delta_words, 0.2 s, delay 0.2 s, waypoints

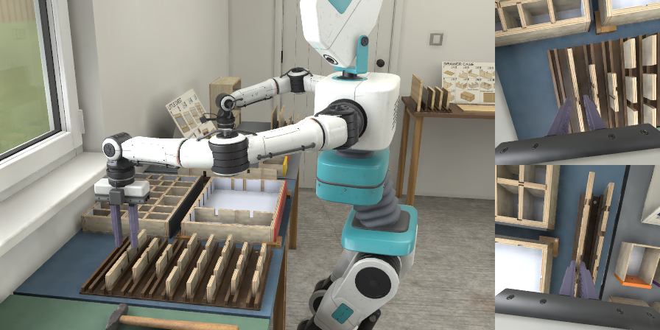R -79 612 1785, 0 100 0, 16 0 99, 9. L -314 598 1158, 0 100 0, 99 0 -16, 30. Base. Camera 666, 0 32 95, 100 0 0

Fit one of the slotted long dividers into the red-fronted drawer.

R up 50 near 30 ccw 9 close 9 L up 1 near 1 tipaway 0 B500500500
